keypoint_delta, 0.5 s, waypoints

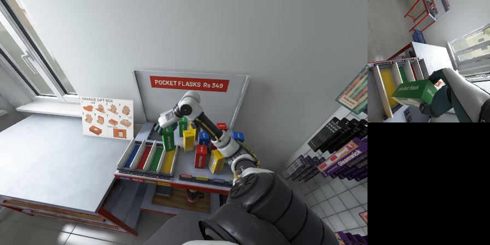R -87 452 458, -13 94 32, -93 -1 -37, 51, tips 14 13 124, 23 79 126, 6 80 125, -10 43 56, -22 41 51. Base. Head -40 40. Camera 674, 0 65 76, 100 0 0

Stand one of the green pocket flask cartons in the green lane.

R414500532544499459568500547t501512499i500495500m500494499r500500500l501499501 B500500500 E501500
